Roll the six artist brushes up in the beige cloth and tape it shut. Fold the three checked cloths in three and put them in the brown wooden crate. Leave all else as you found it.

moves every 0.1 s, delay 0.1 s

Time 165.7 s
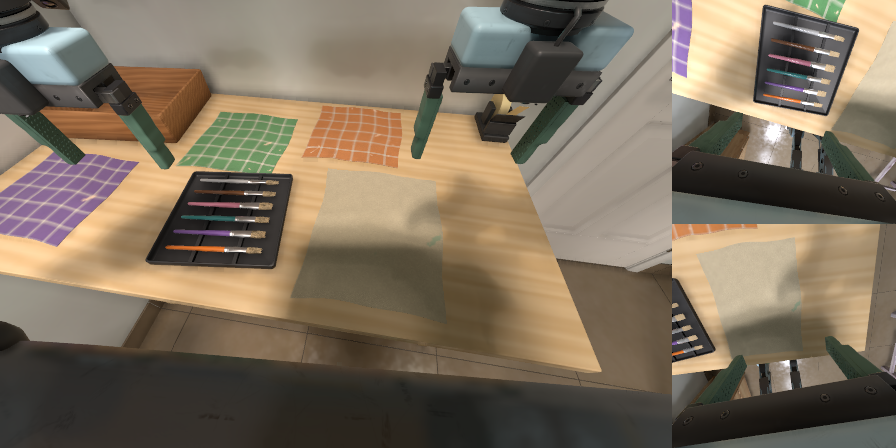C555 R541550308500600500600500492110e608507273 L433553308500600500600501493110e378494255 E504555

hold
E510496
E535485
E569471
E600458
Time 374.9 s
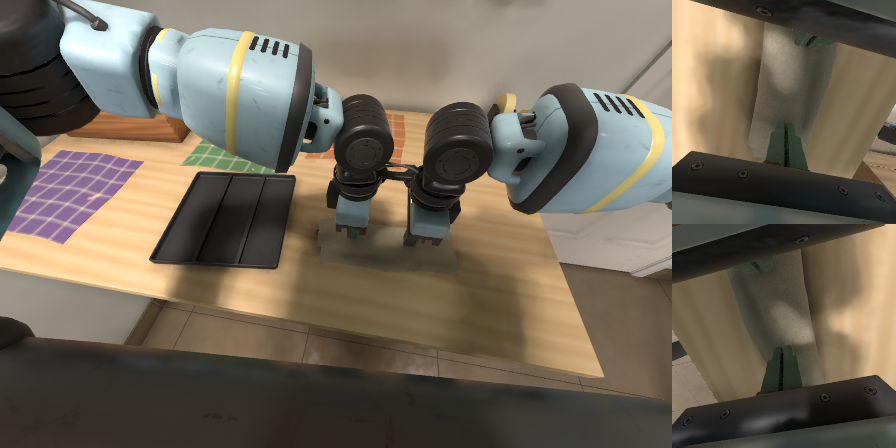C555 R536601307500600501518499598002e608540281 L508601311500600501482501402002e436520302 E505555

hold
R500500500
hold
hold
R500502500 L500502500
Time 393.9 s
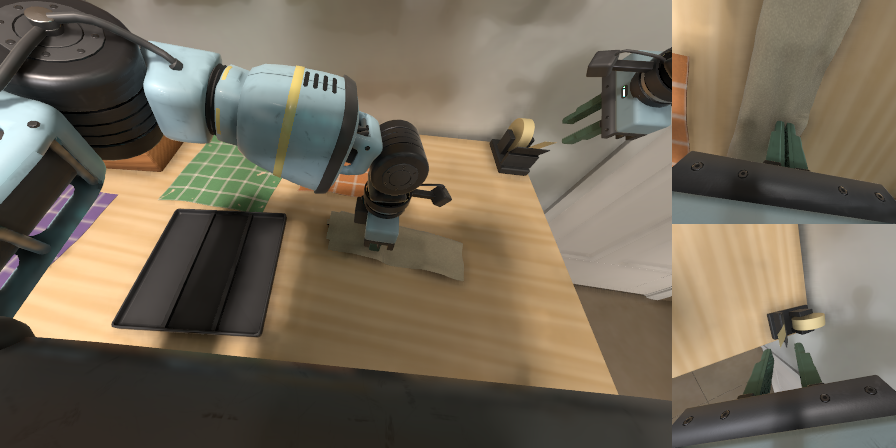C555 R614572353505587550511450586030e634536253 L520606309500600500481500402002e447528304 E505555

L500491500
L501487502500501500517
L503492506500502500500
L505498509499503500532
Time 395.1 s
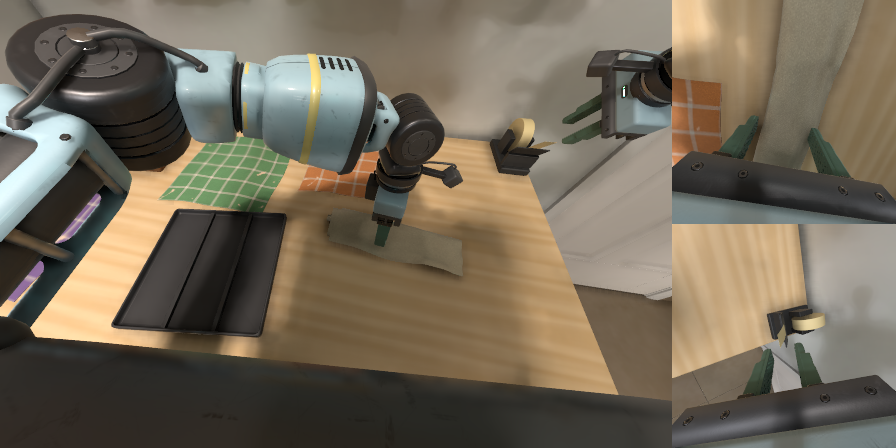C555 R614572353505587550511450586030e634536253 L525603318499600496469496405070e453531303 E505555

L500508500495500501500
L500507500496500501500
L500503500498500501500
L500501500e501497499
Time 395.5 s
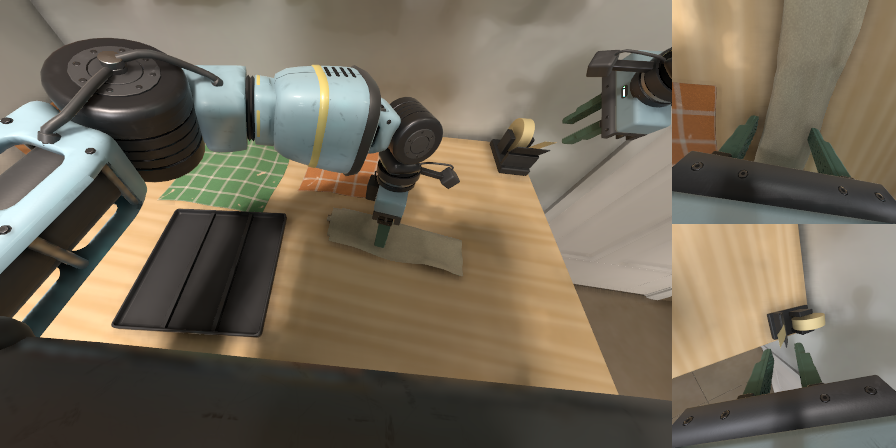C555 R614572353505587550511450586030e634536253 L525606318497599490469490405070e454534303 E505555

hold
hold
hold
L500501500
L500502500
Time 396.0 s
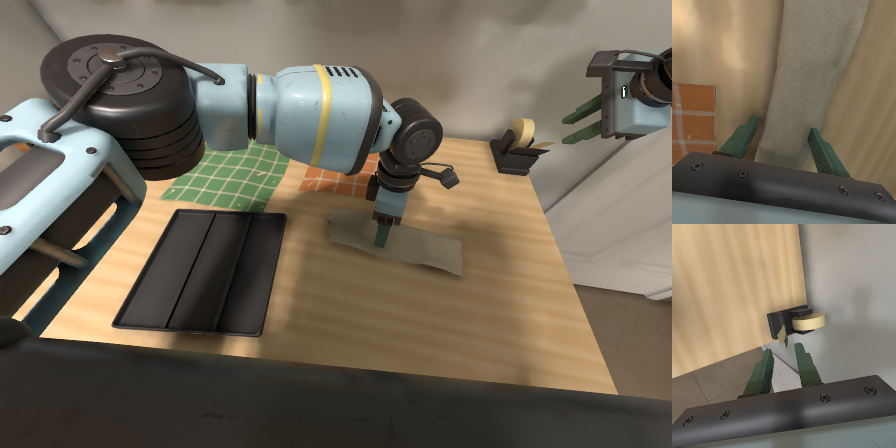C555 R614572353505587550511450586030e634536253 L525606318497599490469490405070e455534303 E505555

L500503500
L500503500
L500503499
L500500500
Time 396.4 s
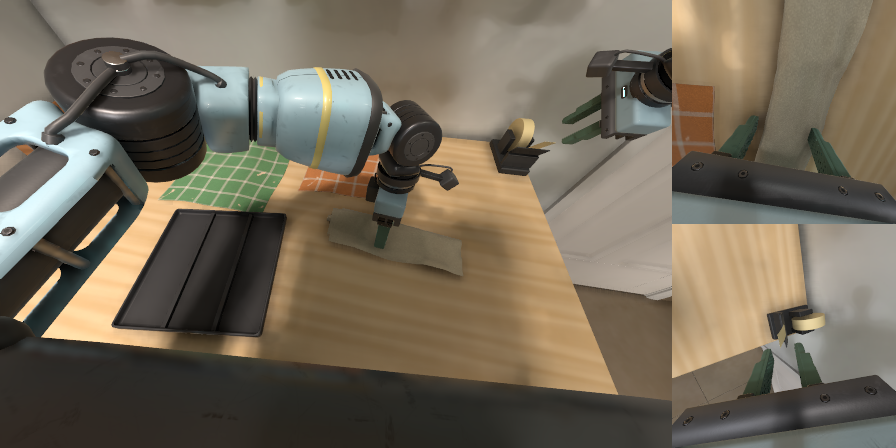C555 R614572353505587550511450586030e634537253 L525607318497599490469490405070e455534303 E505555

hold
hold
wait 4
L499501500499500501500
hold
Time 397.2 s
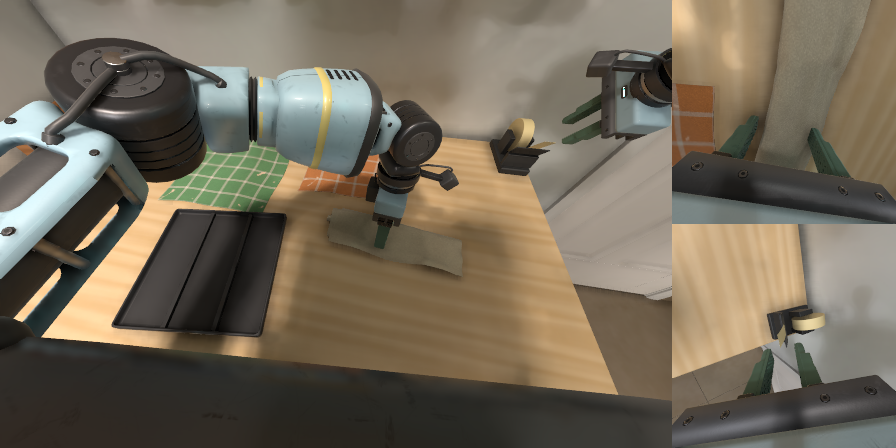C555 R614572353505587550511450586030e634536253 L525607318497599490469490405070e455534303 E505555

L500502499
hold
L500502500
L500502500500500500497
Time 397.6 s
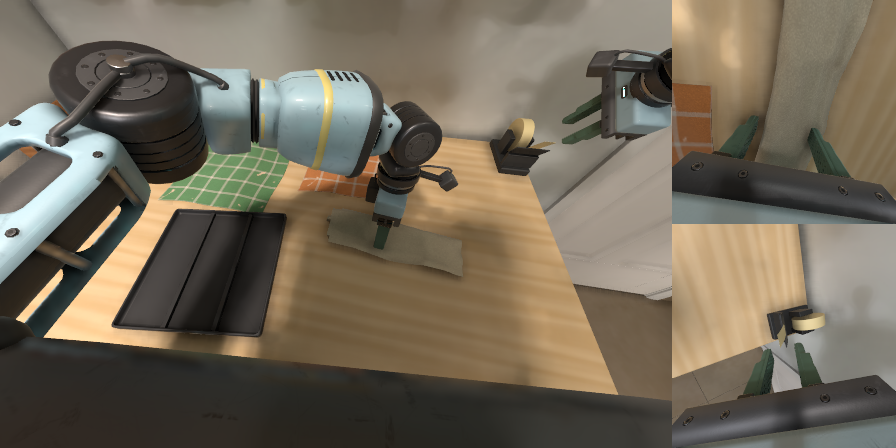C555 R614572353505587550511450586030e634537253 L525607318496599489469489405070e455535303 E505555

L501501502
L501502503500500500496
L501502504
L501502504499500500497
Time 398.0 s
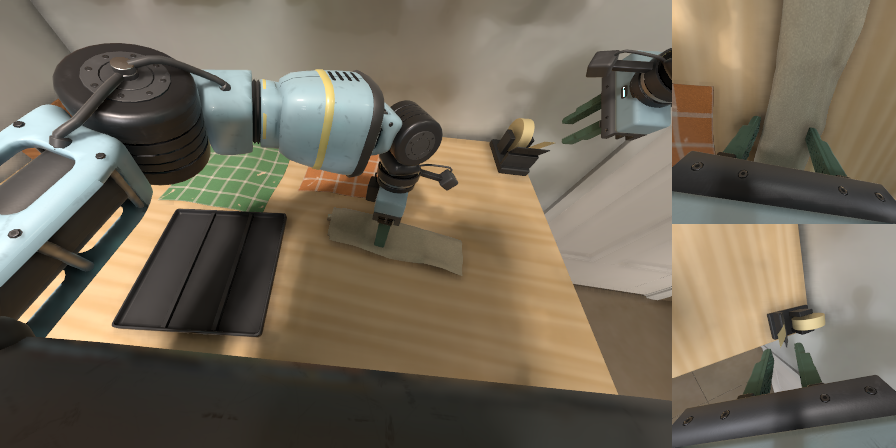C555 R614572353505587550511450586030e634537253 L525607319496599488469488406063e456535303 E505555

L502501505
L502502505500500500496
L502502504
L501502504500500500495
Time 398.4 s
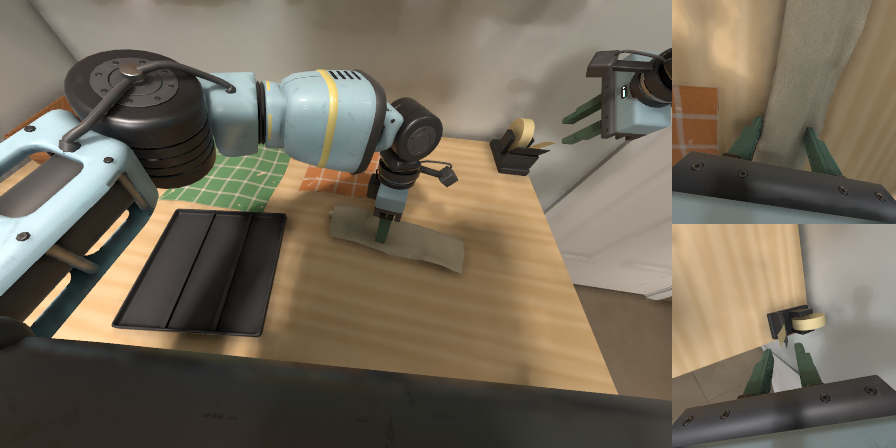C555 R614572353505587550511450586030e634537253 L526607320496599487469486406057e457536303 E505555

L501502505
L501502505499500500497
L501502504
L501502504500500501496
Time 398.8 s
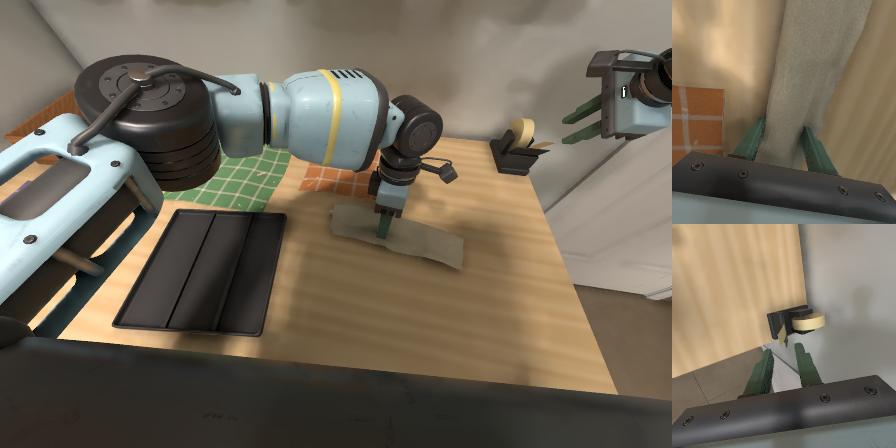C555 R614572353505587550511450586030e634537253 L526607322496599485469485406050e459538302 E505555

L501502504500500501500
L501502505499500500497
L501502505499500500500
L501502504499500500496
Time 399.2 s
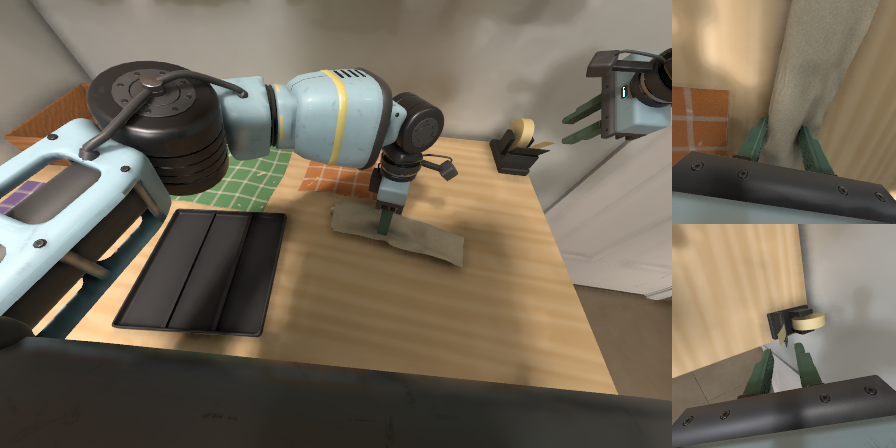C555 R614572353505587550511450586030e634537253 L527607324495599484469483406044e461539302 E505555

L502502504499500500500
L501502504499500501500
L501502503
hold
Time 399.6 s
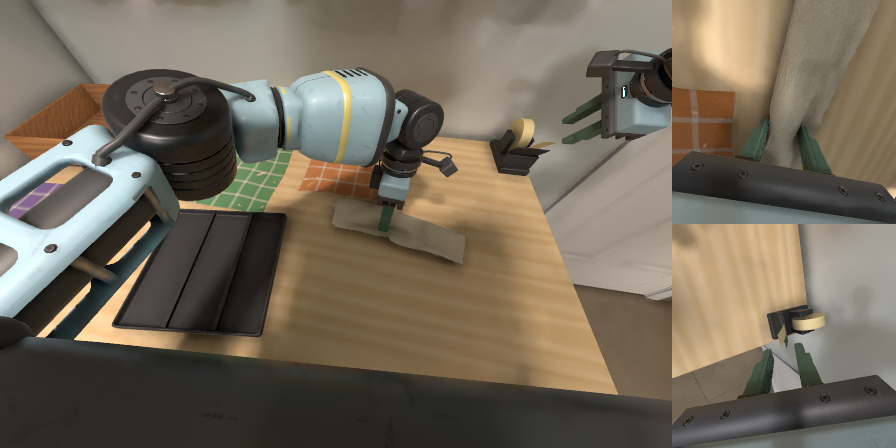C555 R614572353505587550511450586030e634537253 L527607325494598482470481407040e463540301 E505555

L500502501
hold
hold
hold
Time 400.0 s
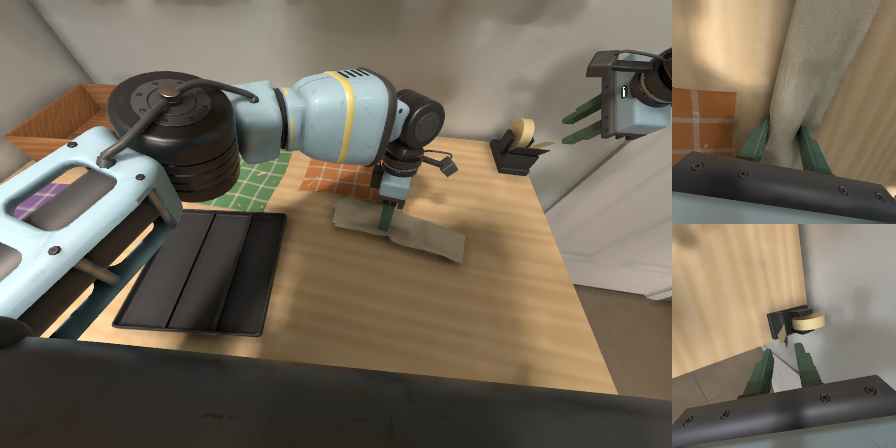C555 R614572353505587550511450586030e634537253 L527607325494598482470481407040e463540301 E505555

L500502501501500499496
L500501502500500499500
L500501503499499500492
L501502503
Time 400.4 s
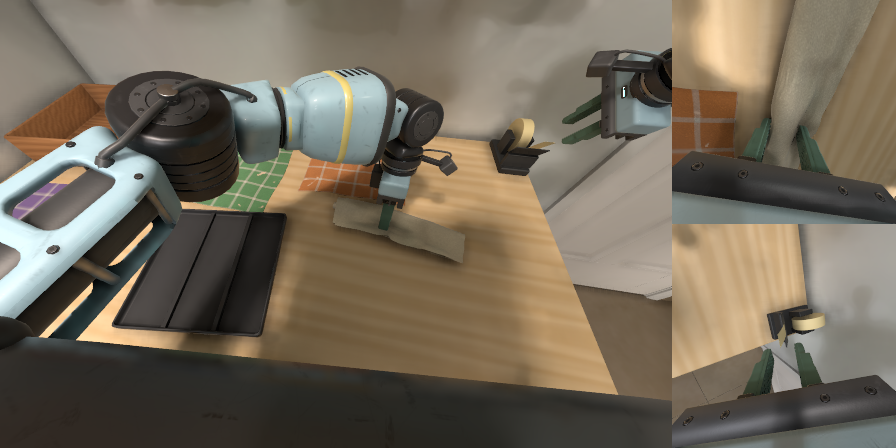C555 R614572353505587550511450586030e634537253 L528607326494598481470480407033e463540301 E505555

L501502502499500501500
L501502503
L501502503499500500496
L500502503499500500500
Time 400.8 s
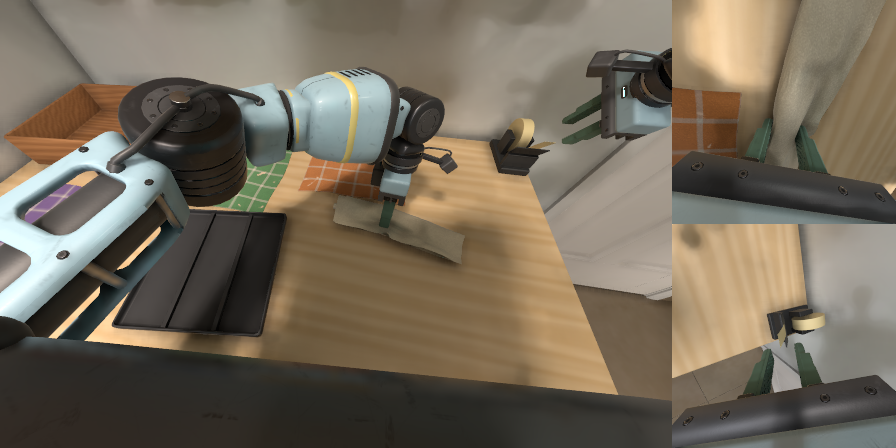C555 R614572353505587550511450586030e634537253 L528607327494598479470478407030e465541300 E505555

L500502503499500500497
L501502502498500501500
L501502502498500501496
L501501502498500500500
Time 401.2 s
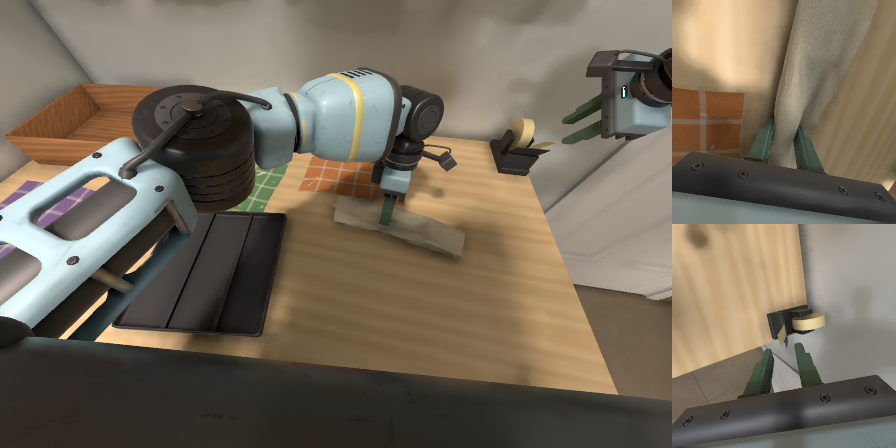C555 R614572353505587550511450586030e634537253 L528607327492597476471475408027e468542299 E505555

L500501503498500500493
L501502503498500501500
L501502502498500501500
L500502501498500501490
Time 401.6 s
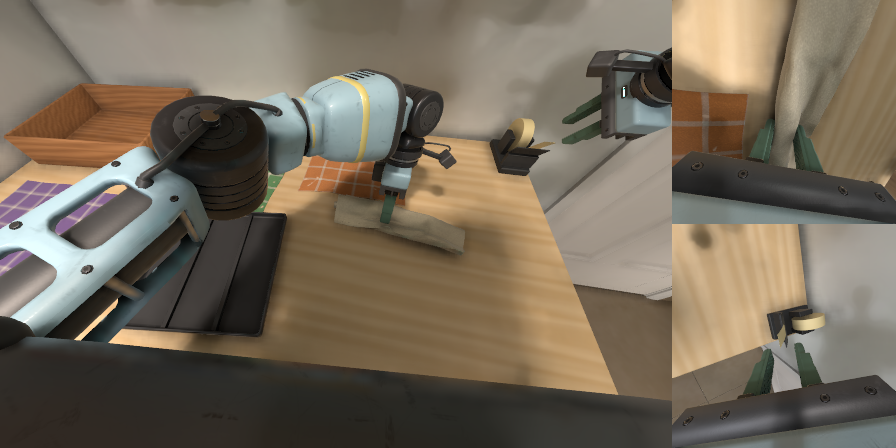C555 R614572353505587550511450586030e634537253 L528607328492596473471472409027e472544298 E505555

Le502508498
hold
L500502501500500500500
L500502501499500500500e503508498
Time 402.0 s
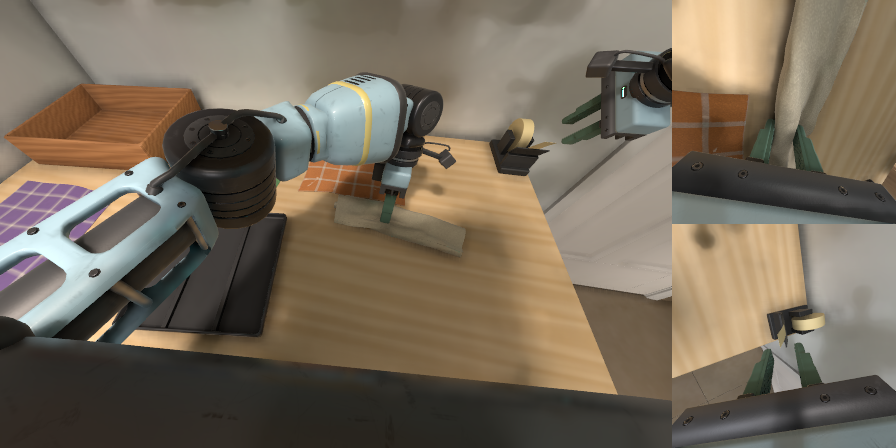C555 R614572353505587550511450586030e634537253 L529607329491595472471470409026e473546297 E505555

hold
Le501510500
hold
L500502500499500500500
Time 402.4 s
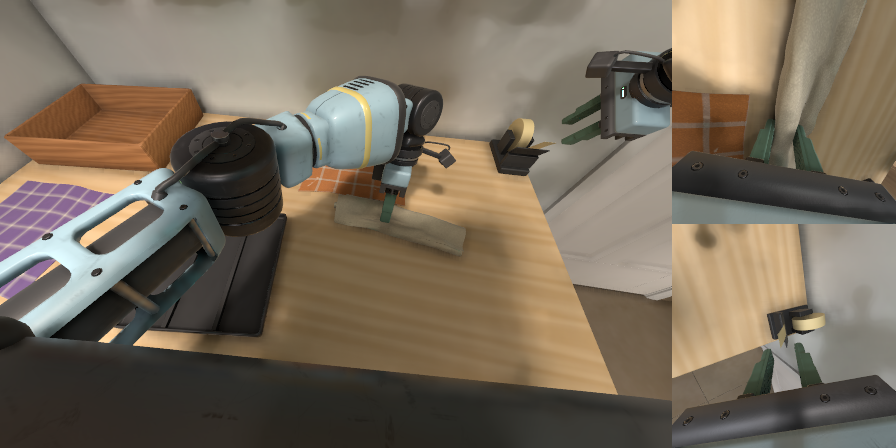C555 R614572353505587550511450586030e634537253 L529607329491595471471470409026e473549297 E505555

hold
hold
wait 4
L499502496499500501500
L498501491
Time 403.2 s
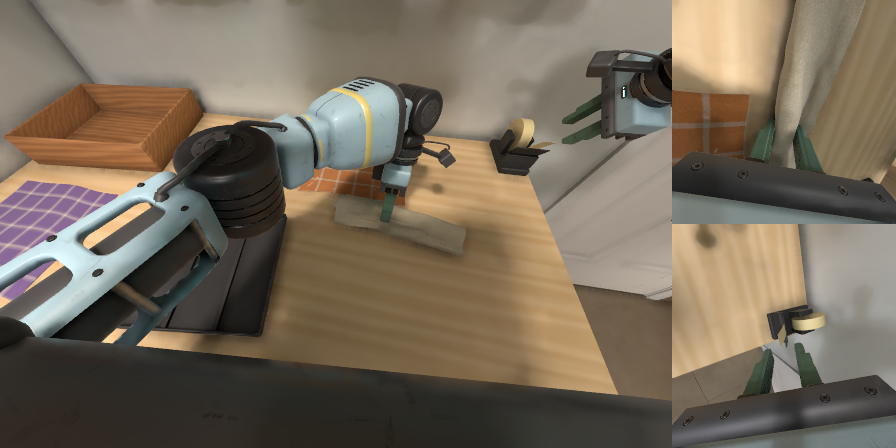C555 R614572353505587550511450586030e634537253 L529607329491595471471469409026e473549297 E505555

L498501487498500501500
L498500487
L498500487498499501500
L497499487497499501500
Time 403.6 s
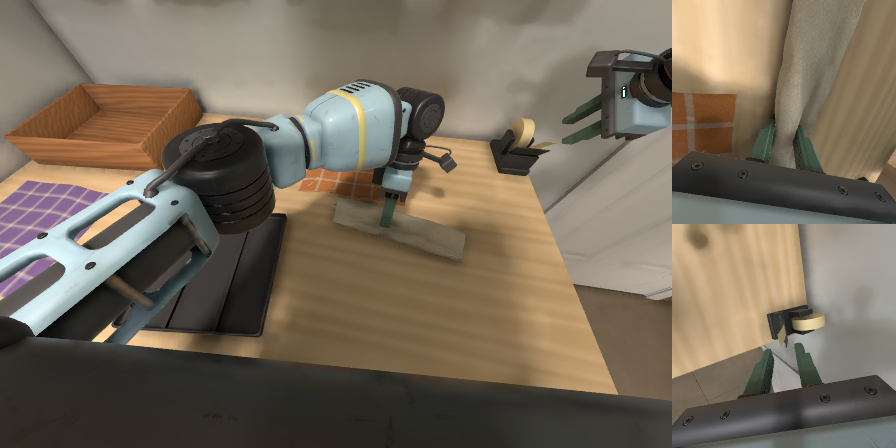C555 R614572353505587550511450586030e634537253 L528607324490595469471467410026e468550299 E505555

L497499486496499501500
L497499485494499502500
L497498484493498502500
L498498483493498502500
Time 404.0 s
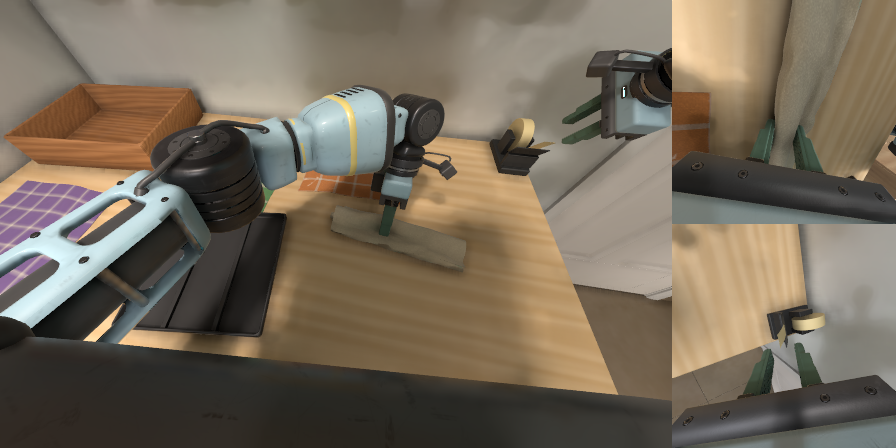C555 R614572353505587550511450586030e634537253 L526607318488592462474461412026e466552299 E505555

L497499483493498502500
L497499484493498502500
L497498484493499502500
L497498484493499501500
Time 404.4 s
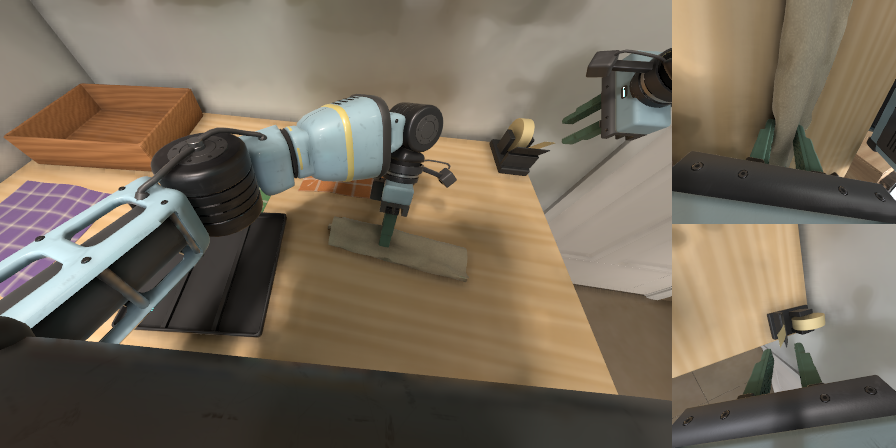C555 R614572353505587550511450586030e634537253 L525606311487587453478451415026e464554300 E505555

L497499484493498501500
L497499485493498502500
L497498485492499502500e498502500
L498498485492499502500e497499500
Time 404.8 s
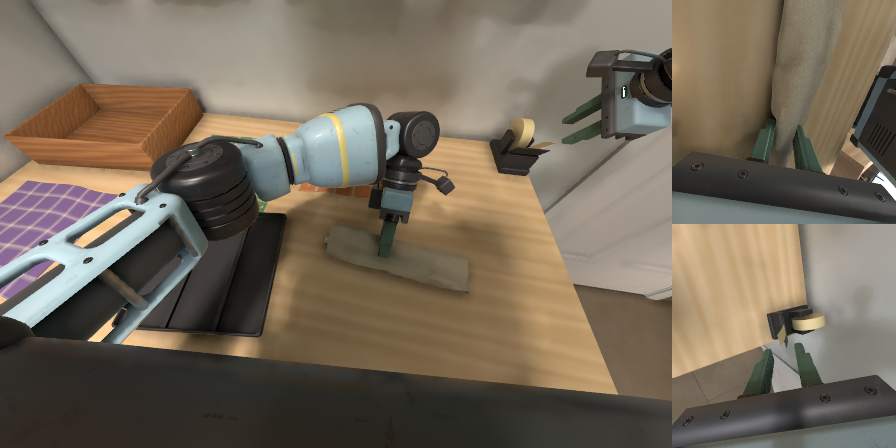C555 R614572353505587550511450586030e634536253 L524605304486582444481442421025e462557300 E505555

L498499485493498502500e496501501
L498499485493498501500e496503501
L497499485492498501500e496505501
L497499485492498502500
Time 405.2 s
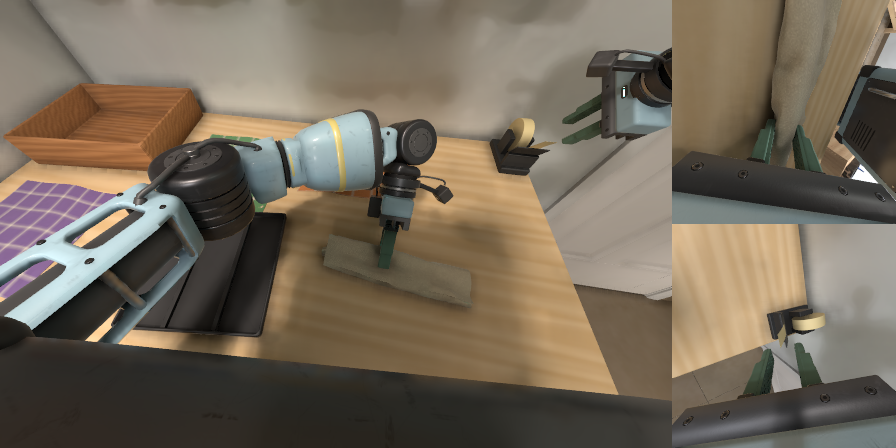C555 R614572353505587550511450586030e634537253 L523605297486575435484434427025e461558300 E505555

L498499485493499502500
L498498486493499501500
L498499486493499501500
L498499487494499501500
